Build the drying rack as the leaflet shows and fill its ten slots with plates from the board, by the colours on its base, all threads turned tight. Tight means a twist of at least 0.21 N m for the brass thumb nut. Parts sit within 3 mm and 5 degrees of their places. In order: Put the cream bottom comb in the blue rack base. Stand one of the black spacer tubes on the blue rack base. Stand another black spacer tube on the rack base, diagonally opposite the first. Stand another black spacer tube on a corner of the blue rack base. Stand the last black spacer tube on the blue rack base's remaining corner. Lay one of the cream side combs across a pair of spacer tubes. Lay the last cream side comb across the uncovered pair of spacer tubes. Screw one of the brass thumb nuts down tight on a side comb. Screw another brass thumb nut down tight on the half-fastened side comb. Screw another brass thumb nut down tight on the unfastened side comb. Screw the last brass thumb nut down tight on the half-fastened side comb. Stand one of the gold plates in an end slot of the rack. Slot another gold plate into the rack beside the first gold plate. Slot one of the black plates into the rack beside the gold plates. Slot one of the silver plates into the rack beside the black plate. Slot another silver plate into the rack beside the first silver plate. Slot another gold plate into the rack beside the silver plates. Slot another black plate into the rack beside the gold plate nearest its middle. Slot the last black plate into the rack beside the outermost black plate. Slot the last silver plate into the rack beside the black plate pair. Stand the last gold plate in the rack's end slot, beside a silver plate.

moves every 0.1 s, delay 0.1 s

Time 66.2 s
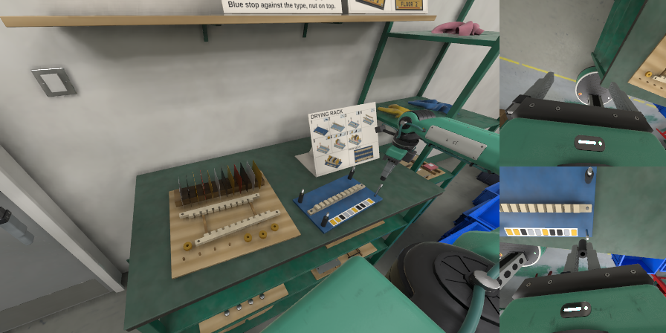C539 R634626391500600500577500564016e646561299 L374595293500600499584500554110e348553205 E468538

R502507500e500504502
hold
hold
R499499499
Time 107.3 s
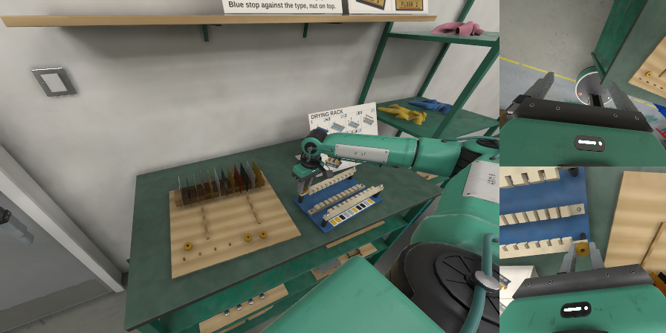C539 R554639383500600499415500447026e628565329 L374596293500600499584500554110e348554205 E468538

R500500499500546499500
R500500499500557499500
R500500499500558500500
R500500499500558500500
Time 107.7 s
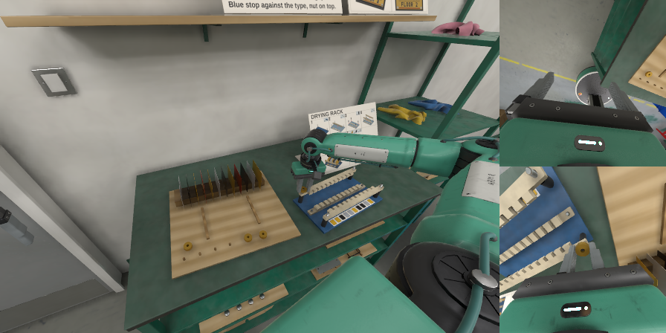C539 R554639383501600499400501506026e628565329 L374596293500600499584500554110e348554206 E468538

R500500499500558500500
R500500499500558500500
R500500499500558500500
R500500499500557500500e498498503
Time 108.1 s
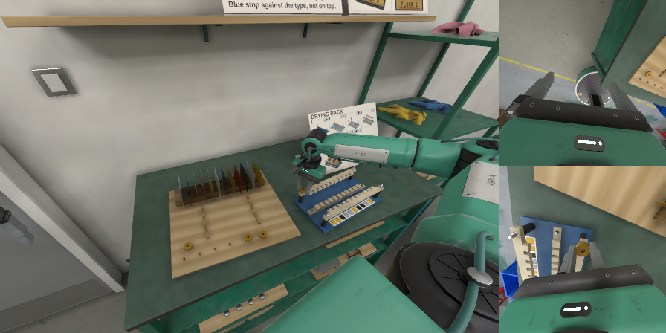C539 R554639383500600499437501578026e628566329 L374596293500600499584500554110e348554206 E468538

R500500499500558499500
R500500499500558499500
R500500499500558500500
R500500499500558500500
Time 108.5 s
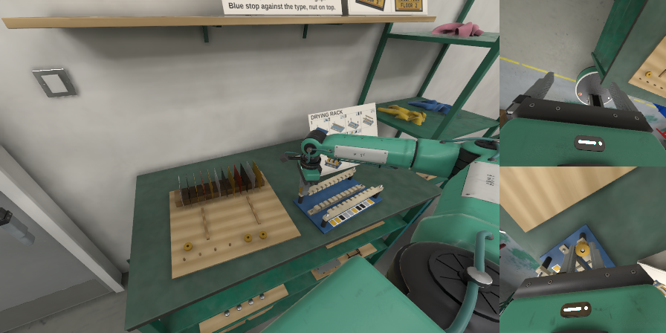C539 R554640383501600499515500599026e628566330 L374596293500600499584500554110e348554206 E468538

R500500499500558500500
R500500499500558500500
R500500499500558500500
R500500499500559500500
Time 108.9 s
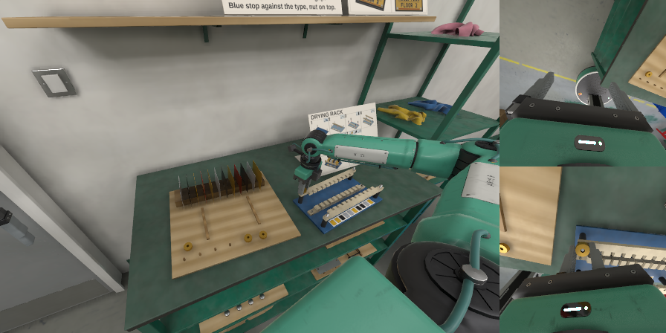C539 R554640383500600499583500556026e628566329 L374596293500600499584500554110e348554206 E468538

R500500499500559500500
R500500499500558499500e498498503 Le501500502
R500500499500557499500
R500500499500558500500
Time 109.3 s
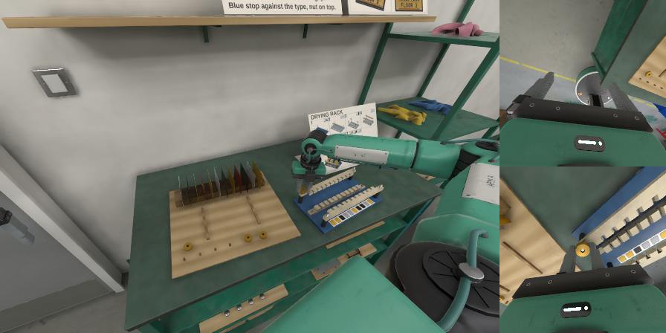C539 R554640383500600500599500486026e628566329 L374596293500600499584500554110e348554206 E468538

R500500499500558500500
R500500499500558500500
R500500499500558500500
R500500499499558500500
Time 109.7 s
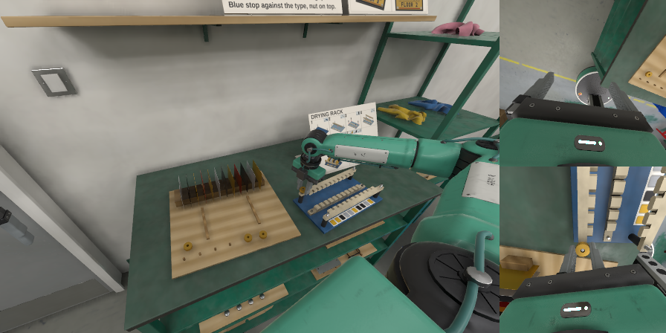C539 R554640383500600500547500412026e628566329 L374596293500600499584500554110e348553205 E468538

R500500499499554500510
R500500499500535499508
hold
R500498499500502500500
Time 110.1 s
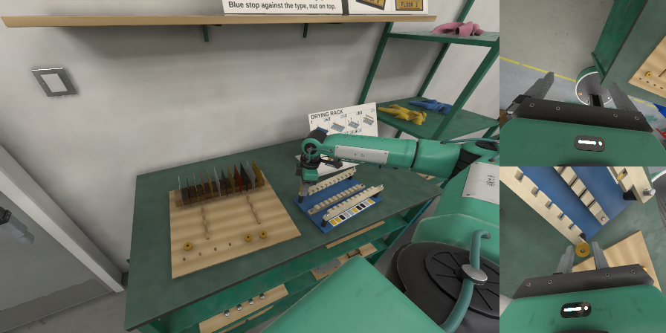C539 R554640383501600500487500401034e628566329 L374596293500600499584500554110e348553205 E468538

R500498499500496501500
R500498499500477501500
R501499499500456500500e499497503
R501499499500445500500
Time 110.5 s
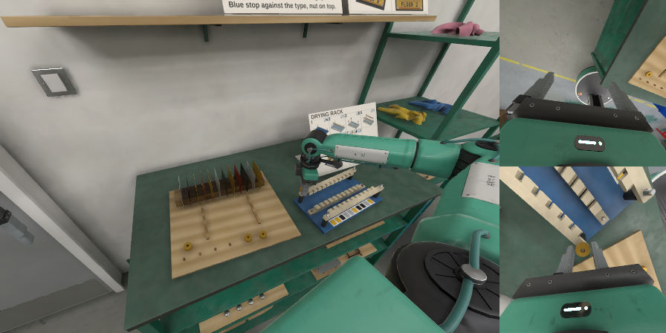C539 R554640383500600499508499400034e628566329 L374596293500600499584500554110e348553205 E468538

R500499499500442500500
R500499498500442500500
R500499499501442501500
R500499499500442501500
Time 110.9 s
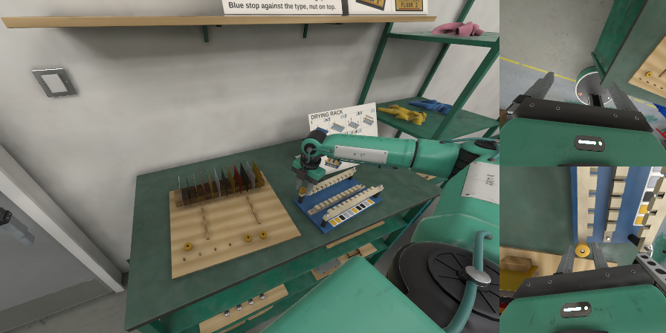C539 R554640383501600499579499439034e628566329 L374596293500600499584500554110e348554205 E468538

R500499499500442500500
R500498499500443500500
R500499499501442501500
R500499499500442501500
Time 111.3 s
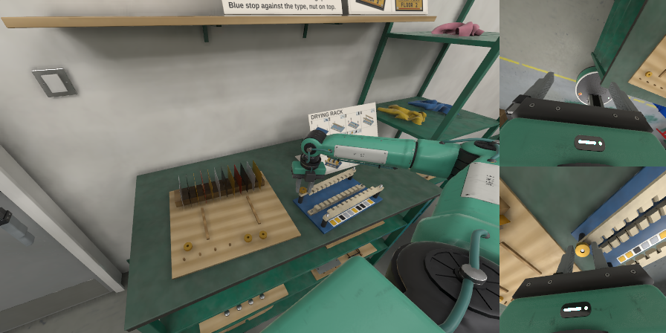C539 R554640383501600499599499517034e628566329 L374596293500600499584500554110e348554205 E468538

R500499499500442501500e499498503
R500499499500442500500
R500498499501442501500
R500499499500442501500
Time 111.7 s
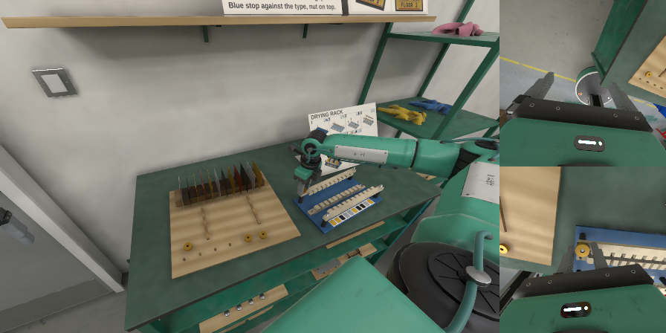C539 R554640383501600499553500585034e628566329 L374596293500600499584500554110e348554205 E468538

R500499499500442500500
R500499499500442500500
R500499499500442501500
R500499499500443501500
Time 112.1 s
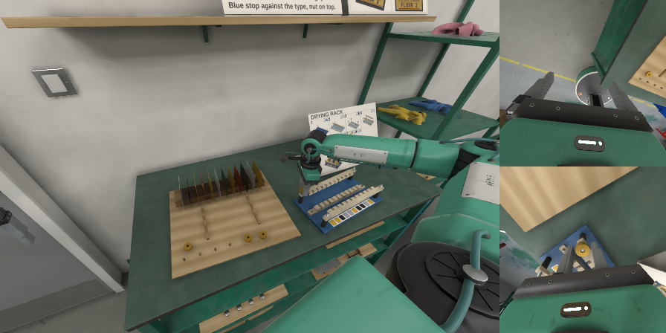C539 R554640383501600499483501599034e628566329 L374596293500600499584500554110e348554205 E468538

R500499499501442500500e499498503
R500498499501442500500
R500498499500442500500
R500499498500443500500
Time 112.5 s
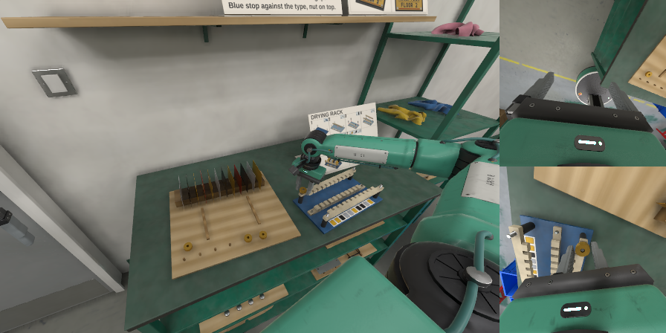C539 R554640383500600500416500554034e628566329 L374596293500600499584500554110e348554205 E468538

R500499499500442501500
R500499499500442500500
R500499499500446500500
R500499499500465500500
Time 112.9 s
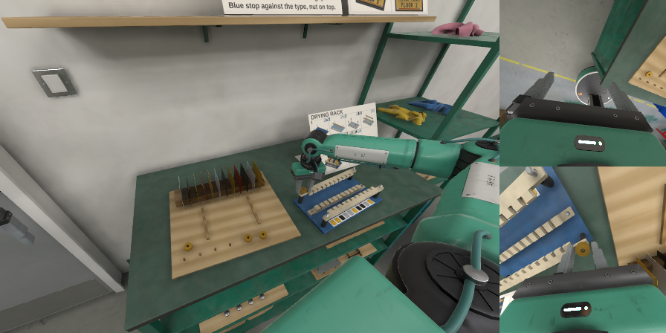C539 R554640383500600499406500465034e628566329 L374596293500600499584500554110e348554205 E468538

hold
R500499499500498500500
R500499499500500500481
hold
